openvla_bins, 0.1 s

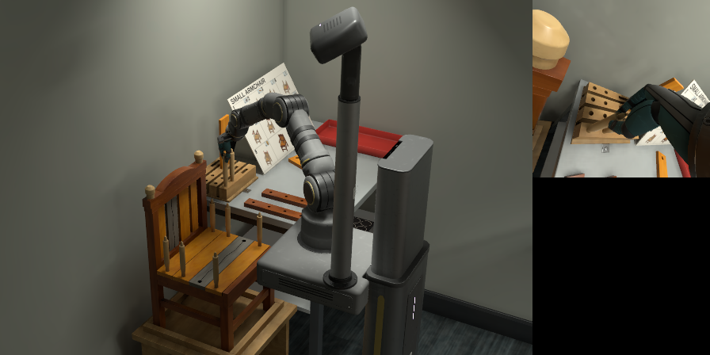R -137 -65 2899, 0 88 48, -49 -42 77, 3, tips 14 28 104, 13 49 105, 6 38 52. Base. Camera 1782, 0 -88 -47

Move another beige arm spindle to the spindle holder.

128 128 128 128 128 128 0 127 124 129 127 132 130 128 128 128 128 128 128
